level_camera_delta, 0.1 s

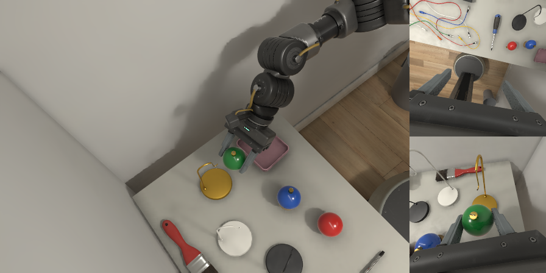R -27 832 318, -46 74 -48, -72 0 69, 59. L 407 523 49, 0 100 0, -59 0 81, 110. Camera 937, -11 90 42, 99 12 0

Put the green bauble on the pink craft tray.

R529505527500500500498 L500500500
